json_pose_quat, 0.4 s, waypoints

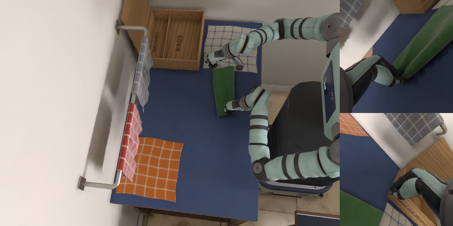R 519 -193 133, 13 0 -99, 99 -1 13, 0, tips 12 34 104, 18 42 105, 3 40 105. L 416 -32 19, 0 0 -100, -100 -8 0, 0, tips 12 -30 105, 17 -42 105, 3 -41 105. Base. Camera 506 538 1364, 13 -37 -92, -99 -12 -9
{"right": {"position": [0.519, -0.193, 0.133], "rotation": [0.045, 0.708, 0.703, 0.046], "gripper": 0.000, "thumb": [0.012, 0.034, 0.104], "index": [0.018, 0.042, 0.105], "middle": [0.003, 0.040, 0.105]}, "left": {"position": [0.416, -0.032, 0.019], "rotation": [0.001, 0.736, -0.677, 0.000], "gripper": 0.000, "thumb": [0.012, -0.030, 0.105], "index": [0.017, -0.042, 0.105], "middle": [0.003, -0.041, 0.105]}, "base": [0.000, 0.000, 0.000]}

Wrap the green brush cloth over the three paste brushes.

{"right": {"rotation": [0.046, 0.708, 0.703, 0.045], "thumb": [0.013, 0.038, 0.103], "index": [0.018, 0.039, 0.104], "middle": [0.003, 0.039, 0.104]}, "left": {"position": [0.413, -0.001, 0.019], "rotation": [0.001, 0.727, -0.687, 0.000], "thumb": [0.014, -0.050, 0.098], "index": [0.016, -0.028, 0.099], "middle": [0.004, -0.037, 0.102]}}
